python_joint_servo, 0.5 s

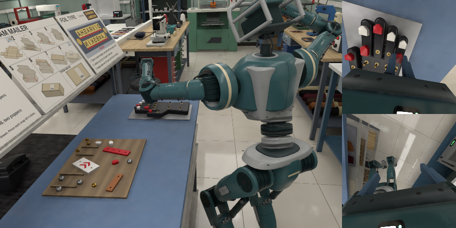R joints 148 67 -107 112 -54 115 -130, 312 -310 321, 0 0 -100, 0 -100 0, 110. L joints 74 33 -60 63 67 -102 80, 588 287 50, 0 1 -100, 83 -56 -1, 16. Torso joints 320. Base. Camera -787 800 646, 82 -38 -43, -44 -90 -5
right.servo_j([2.589, 1.161, -1.868, 1.955, -0.935, 2.005, -2.263])
right.gripper.move(0.110)
left.servo_j([1.283, 0.582, -1.055, 1.092, 1.178, -1.772, 1.390])
left.gripper.move(0.016)
torso.move(0.320)
base.move(0.000, 0.000, 0.000)

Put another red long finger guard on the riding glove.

right.servo_j([2.585, 1.153, -1.870, 1.947, -0.937, 2.003, -2.265])
left.servo_j([1.259, 0.573, -1.059, 1.071, 1.166, -1.743, 1.379])
left.gripper.move(0.008)
